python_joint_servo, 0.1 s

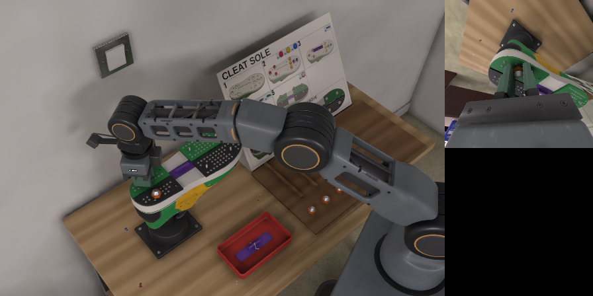R joints -16 53 51 0 76 170, 644 165 228, 0 0 -100, 44 -90 0, 18. Torso joints 516. Camera 141 633 1118, 34 -54 -77, -85 -52 -1
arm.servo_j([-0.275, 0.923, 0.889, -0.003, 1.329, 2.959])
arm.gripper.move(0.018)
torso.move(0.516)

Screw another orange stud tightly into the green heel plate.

arm.servo_j([-0.276, 0.923, 0.888, -0.003, 1.330, 2.959])
arm.gripper.move(0.033)
